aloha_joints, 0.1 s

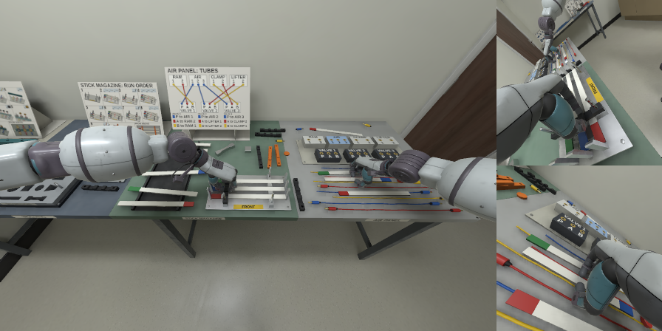R joints 87 79 -89 104 49 -37 48, 664 -496 821, 0 0 -100, 100 -2 0, 5, tips 24 39 133, 27 74 135, 9 55 79. L joints 101 54 -99 115 94 -42 -37, 580 89 875, 7 -1 -100, -1 100 -1, 4, tips 23 -40 153, 24 -73 154, 9 -55 79. Torso joints 477. Base. Head 0 48. Camera 195 0 1438, 67 0 -74, 0 -100 0
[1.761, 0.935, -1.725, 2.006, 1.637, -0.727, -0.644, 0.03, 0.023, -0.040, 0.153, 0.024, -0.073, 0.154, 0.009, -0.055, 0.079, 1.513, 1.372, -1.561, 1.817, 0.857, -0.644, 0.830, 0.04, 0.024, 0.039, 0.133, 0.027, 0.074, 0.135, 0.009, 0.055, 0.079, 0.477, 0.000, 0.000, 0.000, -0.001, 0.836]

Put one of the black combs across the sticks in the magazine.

[1.759, 0.933, -1.725, 2.003, 1.635, -0.725, -0.645, 0.00, 0.023, -0.043, 0.152, 0.024, -0.070, 0.154, 0.009, -0.055, 0.079, 1.512, 1.369, -1.564, 1.811, 0.864, -0.647, 0.824, 0.00, 0.025, 0.047, 0.130, 0.028, 0.067, 0.132, 0.009, 0.055, 0.079, 0.477, 0.000, 0.000, 0.000, 0.000, 0.835]
